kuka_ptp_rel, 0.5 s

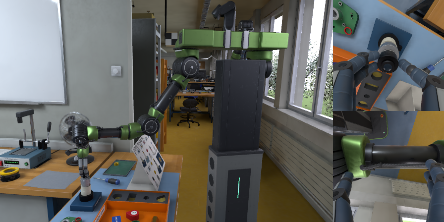R joints 6 79 133 4 108 -4, 236 -244 1625, 0 0 -100, 100 0 0, 126, tips 0 -75 145, 12 74 147, -12 74 147. L joints 103 30 64 39 -99 86, 20 776 1026, -1 -1 -100, 100 8 -1, 34, tips 0 27 144, 12 -24 146, -12 -25 147. Torso joints 828. Base. Camera -1138 555 1558, 97 -18 -18, -18 -98 1

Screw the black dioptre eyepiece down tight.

R: PTP_REL {A1 -0.30, A2 0.05, A3 0.02, A4 -0.17, A5 -0.07, A6 0.19}
L: PTP_REL {A1 -3.99, A2 -9.10, A3 13.71, A4 -21.95, A5 27.32, A6 54.93}
L: GRIP(36.1)
L: SET_thumb({thumb_x 0.0, thumb_y -0.1, thumb_z 1.2})
L: SET_index({index_x 0.0, index_y -0.3, index_z 0.1})
L: SET_middle({middle_x 0.0, middle_y 0.6, middle_z 0.1})
